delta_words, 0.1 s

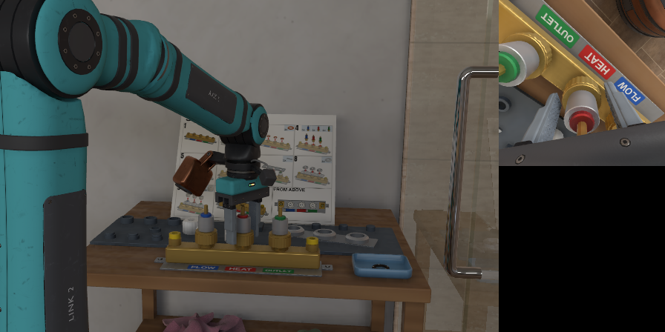R -11 356 1139, 0 100 0, -67 0 -74, 57. Camera 421, 0 19 98, 100 -1 0

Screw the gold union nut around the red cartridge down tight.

R right 0 ccw 33
